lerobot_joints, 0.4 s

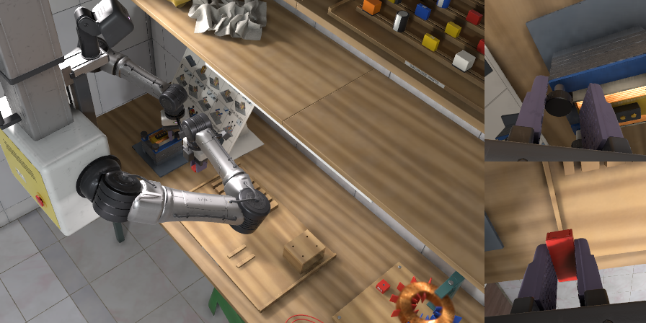R joints 60 30 -76 117 66 -100 84, 419 -81 154, 0 0 -100, -6 -100 0, 20. L joints 73 33 -95 105 72 -80 -49, 476 110 111, 1 0 -100, -84 55 -1, 33. Torso joints 387. Base. Camera -344 -1048 1544, 47 47 -74, 73 -68 3
{"right_j1.pos": 60.1, "right_j2.pos": 30.1, "right_j3.pos": -75.5, "right_j4.pos": 116.6, "right_j5.pos": 66.2, "right_j6.pos": -99.6, "right_j7.pos": 84.5, "right_grip.pos": 21, "left_j1.pos": 73.5, "left_j2.pos": 32.7, "left_j3.pos": -95.3, "left_j4.pos": 104.9, "left_j5.pos": 72.4, "left_j6.pos": -79.9, "left_j7.pos": -48.7, "left_grip.pos": 35, "t1.pos": 386.8, "forward.pos": 0.0, "left.pos": 0.0, "turn_left.pos": 0.0}

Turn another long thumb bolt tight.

{"right_j1.pos": 60.1, "right_j2.pos": 30.1, "right_j3.pos": -75.5, "right_j4.pos": 116.3, "right_j5.pos": 66.0, "right_j6.pos": -99.4, "right_j7.pos": 84.2, "right_grip.pos": 1, "left_j1.pos": 74.5, "left_j2.pos": 32.1, "left_j3.pos": -95.4, "left_j4.pos": 99.2, "left_j5.pos": 74.6, "left_j6.pos": -78.8, "left_j7.pos": -54.2, "left_grip.pos": 34, "t1.pos": 388.3, "forward.pos": -0.5, "left.pos": 0.2, "turn_left.pos": 0.0}
